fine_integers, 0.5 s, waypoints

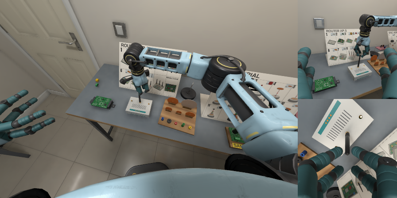R 513 -25 999, 2 -7 -100, 95 31 0, 13, tips 18 -15 131, 19 14 131, -19 14 131, -19 -14 131. L 339 303 1180, 71 -70 -7, -70 -71 7, 112, tips 19 66 131, 19 -66 131, -19 -66 131, -19 66 131. Base. Camera 125 -9 1457, 57 -8 -81, -14 -99 0
51297,-2510,99851,18120,24877,-707,1290,1833,-1473,13102,1857,1438,13149,-1857,1415,13108,-1857,-1432,13149,33932,30295,118047,18372,-6854,16621,11170,1858,6609,13104,1857,-6612,13102,-1857,-6612,13102,-1857,6612,13102,0,0,0

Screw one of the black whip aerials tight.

51570,-2581,99830,16453,25961,-674,1082,1832,-1213,13098,1857,1132,13151,-1857,1168,13106,-1857,-1133,13147,33929,30293,118048,18372,-6863,16625,11170,1858,6612,13103,1857,-6616,13100,-1857,-6616,13100,-1857,6616,13100,-2,5,0
